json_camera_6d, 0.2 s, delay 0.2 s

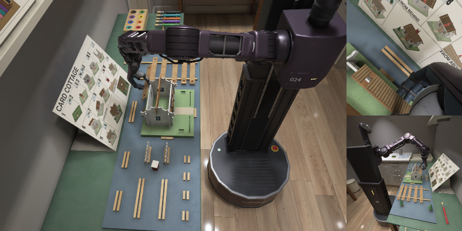R -113 -127 995, 65 47 60, -76 37 53, 22, tips 13 23 104, 20 57 105, 5 57 105, -8 35 47, -18 34 43. Base. Camera 877, -5 -60 -80
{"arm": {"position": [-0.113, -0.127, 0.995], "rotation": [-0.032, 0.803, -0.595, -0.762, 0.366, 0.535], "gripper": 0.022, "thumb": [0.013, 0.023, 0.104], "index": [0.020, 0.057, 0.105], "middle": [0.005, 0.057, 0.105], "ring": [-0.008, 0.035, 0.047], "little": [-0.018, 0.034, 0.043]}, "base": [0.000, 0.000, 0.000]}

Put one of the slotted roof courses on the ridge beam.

{"arm": {"position": [-0.092, -0.084, 0.967], "rotation": [-0.032, 0.802, -0.597, -0.661, 0.431, 0.614], "gripper": 0.007, "thumb": [0.013, 0.033, 0.102], "index": [0.019, 0.052, 0.104], "middle": [0.005, 0.052, 0.104], "ring": [-0.008, 0.035, 0.047], "little": [-0.018, 0.034, 0.043]}, "base": [0.000, 0.000, 0.000]}
